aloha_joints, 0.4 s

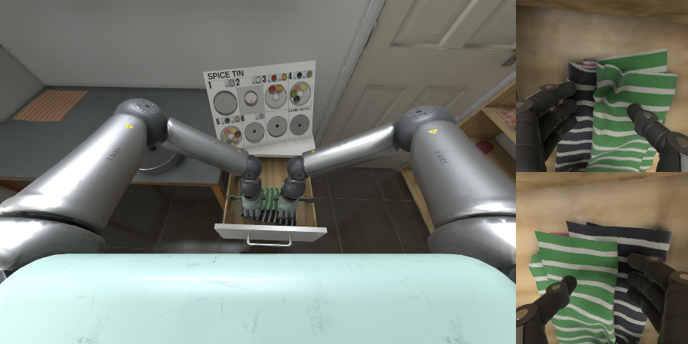R joints 81 24 -126 108 -53 -24 -8, 400 -119 636, 8 0 -100, -100 3 -8, 59, tips 0 -39 145, 23 37 146, 0 38 146, -23 37 146. L joints 82 7 -126 99 -55 -17 -1, 402 24 636, 6 0 -100, 100 -3 6, 59, tips 0 39 145, 23 -38 146, 0 -37 147, -23 -37 147. Torso joints 663. Base. Head 0 58. Camera 124 -1 1375, 53 0 -85, 0 -100 0
[1.428, 0.125, -2.191, 1.732, -0.958, -0.300, -0.024, 0.47, 0.000, 0.039, 0.145, 0.023, -0.038, 0.146, 0.000, -0.037, 0.147, -0.023, -0.037, 0.147, 1.414, 0.412, -2.197, 1.887, -0.930, -0.424, -0.135, 0.47, 0.000, -0.039, 0.145, 0.023, 0.037, 0.146, 0.000, 0.038, 0.146, -0.023, 0.037, 0.146, 0.663, 0.000, 0.000, 0.000, 0.000, 1.012]

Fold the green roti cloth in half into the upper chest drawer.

[1.427, 0.125, -2.189, 1.748, -0.965, -0.311, -0.010, 0.47, 0.000, 0.039, 0.145, 0.023, -0.038, 0.146, 0.000, -0.038, 0.147, -0.023, -0.038, 0.147, 1.414, 0.414, -2.197, 1.903, -0.935, -0.434, -0.123, 0.47, 0.000, -0.040, 0.145, 0.023, 0.038, 0.146, 0.000, 0.038, 0.146, -0.023, 0.038, 0.146, 0.663, 0.000, 0.000, 0.000, 0.002, 1.012]
